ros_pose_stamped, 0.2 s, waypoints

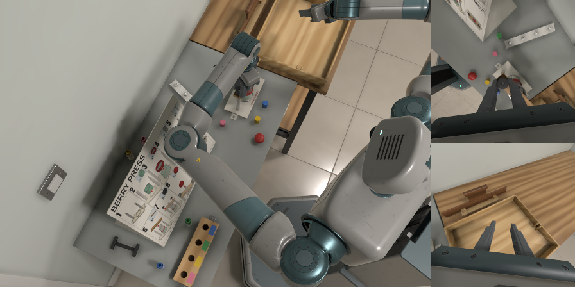R 583 -560 172, 59 -24 -77, -38 -92 0, 42. L 561 -140 162, 0 0 -100, 96 -28 0, 29. Base. Camera 176 431 1434, 23 -27 -93, -75 -66 0
right_pose: {position: {x: 0.5828, y: -0.5596, z: 0.1725}, orientation: {x: 0.922, y: -0.184, z: 0.334, w: 0.065}}
right_gripper: {position: 0.0417}
left_pose: {position: {x: 0.5613, y: -0.1401, z: 0.1622}, orientation: {x: -0.802, y: -0.598, z: -0.001, w: 0.002}}
left_gripper: {position: 0.0286}
base: {forward: 0.0000, left: 0.0000, turn_left: 0.000}

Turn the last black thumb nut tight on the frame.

right_pose: {position: {x: 0.5828, y: -0.5595, z: 0.1724}, orientation: {x: 0.922, y: -0.184, z: 0.334, w: 0.065}}
left_pose: {position: {x: 0.5618, y: -0.1404, z: 0.1621}, orientation: {x: -0.857, y: -0.515, z: -0.001, w: 0.002}}
left_gripper: {position: 0.0000}
